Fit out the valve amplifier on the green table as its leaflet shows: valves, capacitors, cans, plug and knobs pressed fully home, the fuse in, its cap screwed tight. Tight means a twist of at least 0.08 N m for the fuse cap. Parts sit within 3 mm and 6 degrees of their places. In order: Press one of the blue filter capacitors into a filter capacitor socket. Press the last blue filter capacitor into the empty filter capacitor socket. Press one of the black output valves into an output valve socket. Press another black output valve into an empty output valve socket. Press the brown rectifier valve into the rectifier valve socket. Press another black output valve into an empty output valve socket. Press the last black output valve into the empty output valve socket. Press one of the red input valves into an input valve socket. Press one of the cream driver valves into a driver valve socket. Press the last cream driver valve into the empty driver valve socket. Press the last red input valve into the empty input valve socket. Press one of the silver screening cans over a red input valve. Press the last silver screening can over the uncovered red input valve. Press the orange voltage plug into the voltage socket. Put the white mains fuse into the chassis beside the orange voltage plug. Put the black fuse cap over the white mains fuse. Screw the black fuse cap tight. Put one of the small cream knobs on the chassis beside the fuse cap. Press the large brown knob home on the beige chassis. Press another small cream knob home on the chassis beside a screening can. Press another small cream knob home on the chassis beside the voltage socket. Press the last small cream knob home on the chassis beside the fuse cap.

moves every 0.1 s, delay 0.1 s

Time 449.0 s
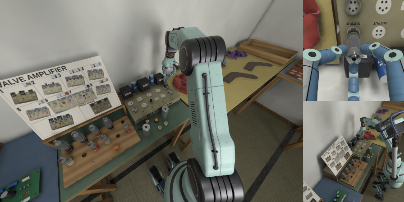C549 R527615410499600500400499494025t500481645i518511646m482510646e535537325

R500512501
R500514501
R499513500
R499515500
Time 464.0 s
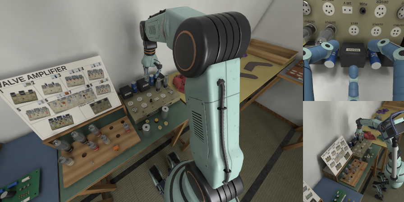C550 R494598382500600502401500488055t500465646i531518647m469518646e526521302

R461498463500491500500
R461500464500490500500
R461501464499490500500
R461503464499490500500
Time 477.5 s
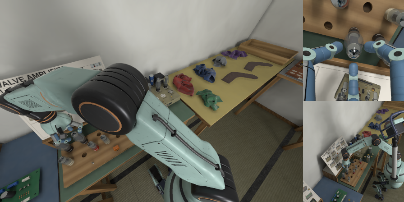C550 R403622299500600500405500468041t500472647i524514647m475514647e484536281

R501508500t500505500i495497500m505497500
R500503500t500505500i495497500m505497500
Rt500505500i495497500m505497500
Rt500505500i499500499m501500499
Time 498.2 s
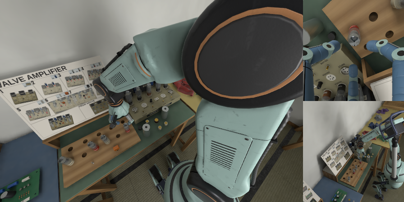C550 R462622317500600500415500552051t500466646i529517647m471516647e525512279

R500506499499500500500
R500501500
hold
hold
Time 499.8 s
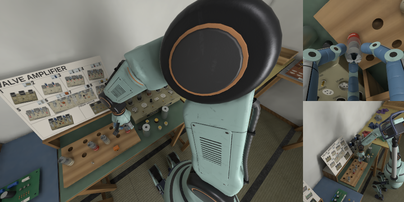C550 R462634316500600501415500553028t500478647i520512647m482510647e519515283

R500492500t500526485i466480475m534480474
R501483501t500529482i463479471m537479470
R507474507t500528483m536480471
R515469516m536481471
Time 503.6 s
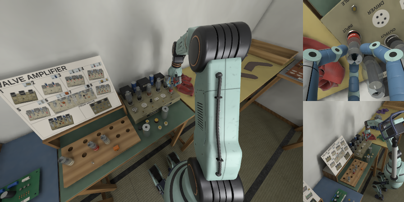C550 R537624396499600501415499553023t500481645i519510646m485510646e538528315

R500509499
R500509499
R500510500
R500512500
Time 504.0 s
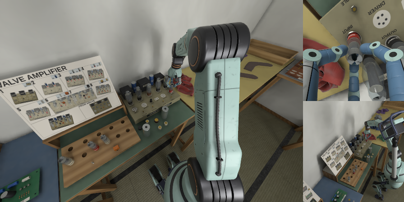C549 R537625396499600502415498553023t500481645i519510646m485510646e538528316

R500514500m534479471
R500514500
R500514499
R500501501500500500500
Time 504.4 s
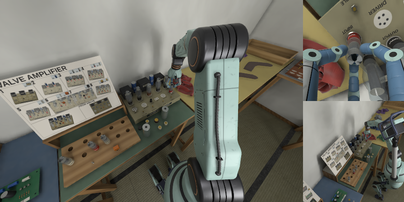C549 R537627396499600502415498552023t500481645i519510645m485510645e538529316

R500500500499500500500
hold
hold
hold
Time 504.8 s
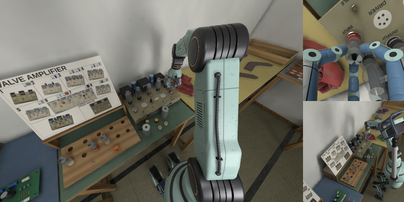C550 R537626396499600501415499552023t500481645i519510646m485509645e538529316

hold
R500500499500501499500
R500499499
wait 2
Rt500515493i479489489m520488488
R500499500t500499500i499500500m501500500
Rt500498500i502501500m498501500
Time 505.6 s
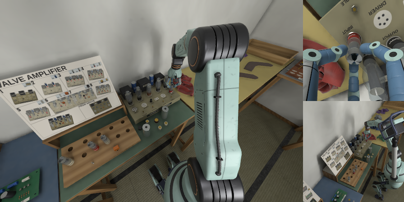C550 R537626396500600501415499553023t500481645i519510646m485510646e538528315

Rt500496500i503502500m497502500
Rt500490500i508505500m489506500
Rt500487501i509506500m487507500
Rt500491501i506504500m490505500
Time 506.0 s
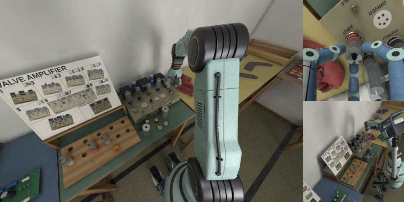C550 R537626396500600501415499553033t500476645i523512646m481512646e538528316

Ri502502500
Rm499500500
hold
R500499500
R500497500
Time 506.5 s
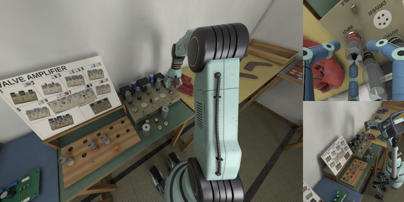C550 R537626396500600501415499553051t500466646i529516646m471517646e538528316

R500493500
R500487500
R498478498
R495469495
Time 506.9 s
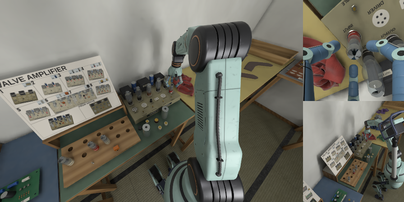C550 R537622396500600501415499553051t500466646i529516646m471517646e538527314

R486465488500499500500
R476469478499498500500
R467476470499496500500
R464483467500493500500
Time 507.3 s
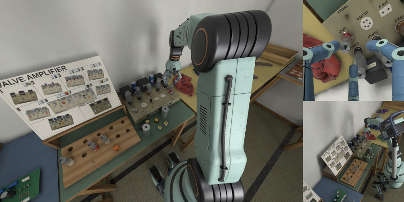C550 R530608389500600501414500551051t500466646i529516646m471517646e536522306

R463487466500491500500
R463491465499489501500
R463494465499487501500
R463496466499485500500
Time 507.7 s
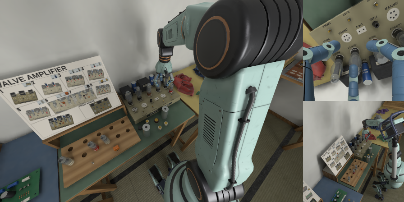C550 R514603373500600501408499538051t500466646i529516646m471517646e533515293

R463498466499484500500
R462500466499483500500
R463501466499483501500
R465501467499482501500
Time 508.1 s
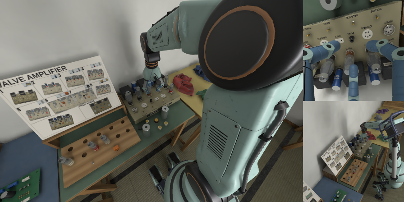C550 R497602358500600501401500515051t500467646i529516646m471517646e532512284

R465502468499482500500
R465503468499482500500
R465505468499482501500
R465506468500483501500
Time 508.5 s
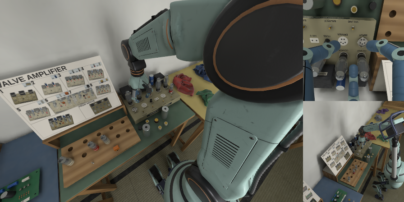C550 R482603344500600500401500487051t500467646i529516646m471517646e532511279

R464506467500483501500
R464507467499483500500
R464508467499484500500
R464510466499485501500
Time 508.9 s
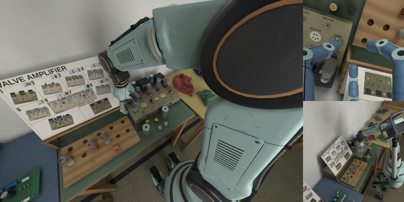C550 R467606329501600500407501462051t500467646i529516646m471517646e530511278

R464511466499486501500
R464512467499488500500
R463515467500490500500
R463518467500491501500
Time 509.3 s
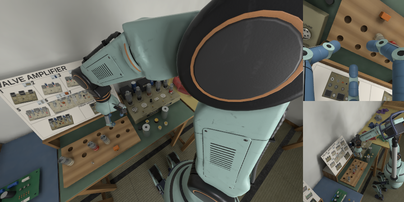C550 R451611314501600500417501445051t500467646i529516646m471517646e523513279

R466520469499494501500
R471523473499497501500
R478523480500498501500
R488520488
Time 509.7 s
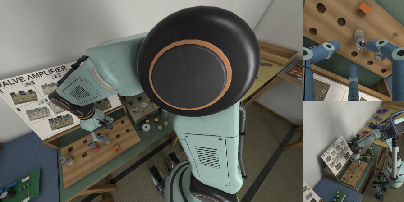C550 R438621301501600500421500438051t500467646i529516646m471517646e512517279

R495514495
hold
hold
hold
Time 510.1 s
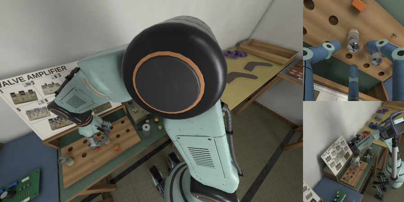C550 R435625299500600500422500438051t500467646i529516646m471517646e508519280

R501511500t500504500i496498500m503498500
R501522500
R500522500t500504500i496498500m503498500
R500516500t500504500i496498500m503498500
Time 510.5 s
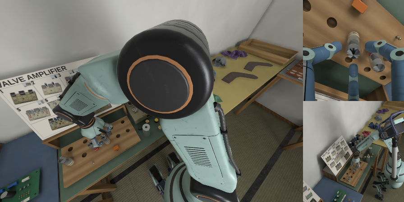C550 R436631299500600500422500438044t500470646i526515646m473515646e506520280

R500509500t500504500i496498500m503498500
Rt500504500i496498500m503498500
Rt500504500i496498500m503498500
Rt500504500i496498500m503498500
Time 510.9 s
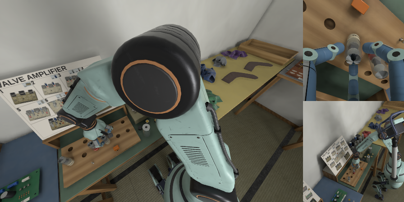C550 R435635299500600500422500438036t500474646i522513646m477513646e504521281

Rt500504500i496498500m503498500
Rt500504500i496498500m503498500
Rt500504500i496497500m503498500
R500498500t500499500i501500500m504498500
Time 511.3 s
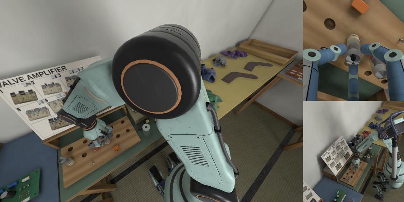C550 R435634299500600500422500438028t500478647i518511647m479512646e504521281

R500492500t500506497i492495496m507496497
R502484502t500518491i477487486m522488488
R508475508t500528485i467481476m531483478
R516469516t500522489i473484482m525486483
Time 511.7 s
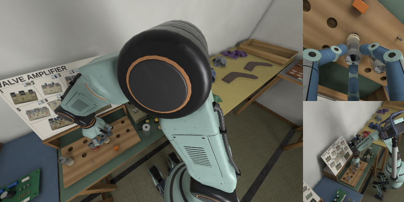C550 R436630299500600500422500438025t500480646i517510646m481510646e506520281

R526470525499500500500
R533476531
R536481535t500521488i473483481m527484482
R537485536t500524486i470482477m530483478
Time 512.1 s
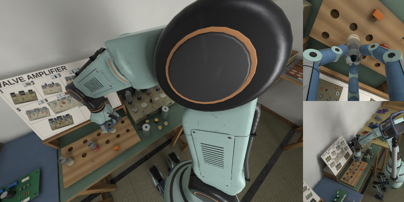C550 R448618311499600499422499438024t500481646i516510646m481511646e517515280

R538487538t500527484i467480474m533481475
R539489538t500528483i465479472m534480473
R539491537
R539493537
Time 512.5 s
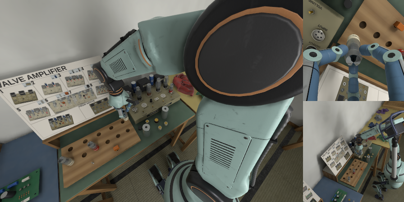C550 R464612328499600499422499438023t500481645i516510646m481510645e526512280

R539494538
R538495538
R539497538
R539498539
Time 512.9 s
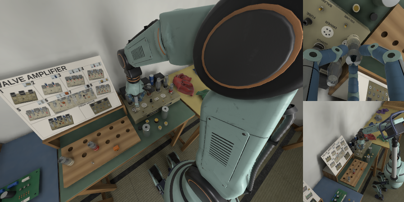C550 R481610344499600499422499438023t500481645i516510646m481510645e530512281

R539499539
R539501538
R539503538
R539504539
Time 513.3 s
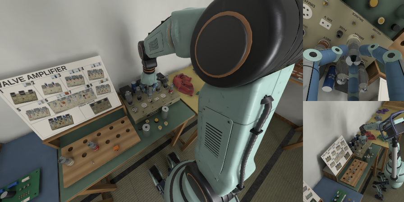C550 R498610361499600499422499438023t500481645i516510646m481510645e531513287

R538508538
R538511537
R534516533
R529520528500501500500
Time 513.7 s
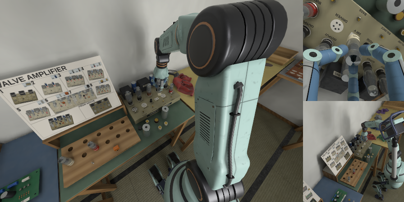C550 R516614379500600499422499438023t500481645i516510646m481510645e532519301

R518520518
R509518509t500526485i468481475m533482476
R503510503t500523487i471483479m530484479
Rt500520490i475485484m526486484
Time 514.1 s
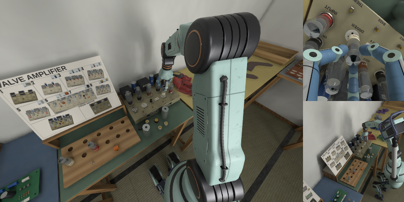C550 R521621385499600499421499438023t500481645i516510646m481510645e533523307

R500500500
Ri475485483
hold
R500501500502499500500
R501503501
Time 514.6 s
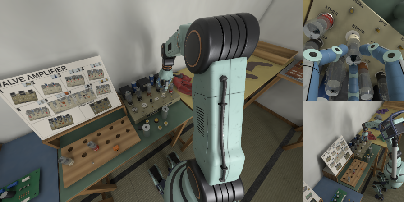C550 R521622385500600499421499438024t500481646i516510646m481511646e533523307

R501504500501500500500
R500505500
R500505500
R500506500
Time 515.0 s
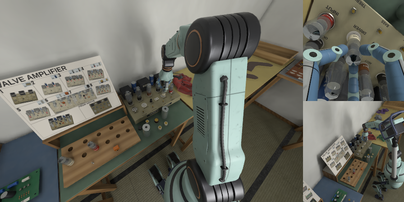C550 R522623385500600501422500438024t500481646i516510646m482511646e533523307

R500508500t500523487i471483479m528483480
R500508500500500500500t500526485i468482476m531481477
R500508500t500528483i465480472m534480473
R500509500
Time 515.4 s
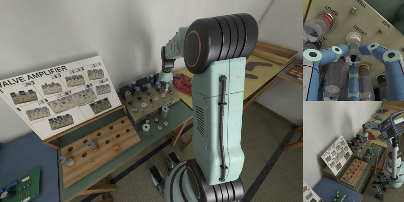C550 R522625385499600502422501438024t500481646i516510646m482511645e533523307

R500511500
R500512500
R500514500
R500513500
